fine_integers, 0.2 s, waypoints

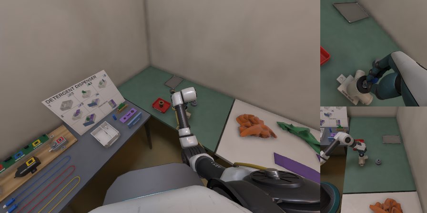R 547 -287 128, 1 -1 -100, 83 -55 1, 1, tips 15 38 124, 23 52 124, 6 57 125, -10 43 56, -22 42 50. Base. Camera 68 -15 720, 63 -11 -77, -17 -98 0
54654,-28659,12766,27590,14845,47,133,1495,3816,12392,2326,5222,12439,557,5676,12468,-998,4326,5568,-2196,4195,5048,0,0,0

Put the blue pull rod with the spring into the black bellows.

54512,-28632,13000,27650,14897,-55,0,1494,5174,11912,2248,4932,12311,530,4776,12049,-1010,4351,5559,-2126,4109,5091,-7,0,-3
